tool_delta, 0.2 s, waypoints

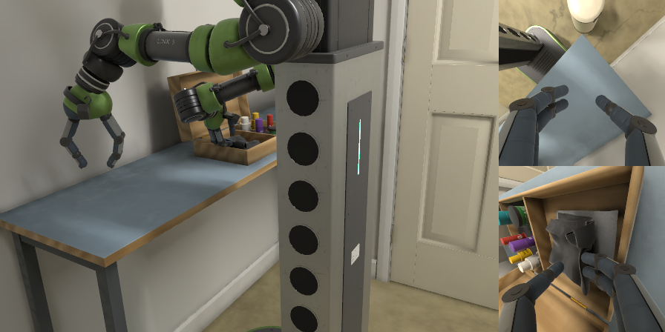R -85 387 1364, 24 82 52, -41 57 -71, 26, tips 0 -35 146, 12 8 146, -12 8 146. L -321 281 883, 0 100 1, -99 0 -12, 40, tips 0 29 146, 12 -28 147, -12 -27 147. Base. Camera 443, -1 33 94, 100 4 0

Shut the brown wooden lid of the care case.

R500500498499500501502t500499500i500500500m500501500 L500500500500500500499t500499500i500499500m500500500 B500500500
